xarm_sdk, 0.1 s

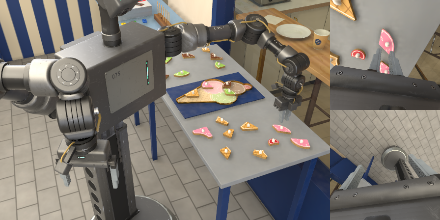R 410 -380 1285, 0 0 -100, -77 -64 0, 110. L 463 596 927, -1 0 -100, 43 90 -1, 20. Base. Camera 957 -664 1945, -56 56 -61, 72 69 -3
right.set_servo_cartesian([410.4, -380.3, 1284.6, 179.9, -0.1, -50.5])
right.set_gripper_position(850)
left.set_servo_cartesian([462.6, 595.9, 926.5, -179.7, -0.2, 154.2])
left.set_gripper_position(151)
base.move(0.0, 0.0, 0.0)

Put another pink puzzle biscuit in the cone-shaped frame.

right.set_servo_cartesian([409.8, -379.8, 1285.0, 179.9, -0.1, -50.5])
left.set_servo_cartesian([474.7, 594.7, 925.3, -180.1, -0.1, 155.2])
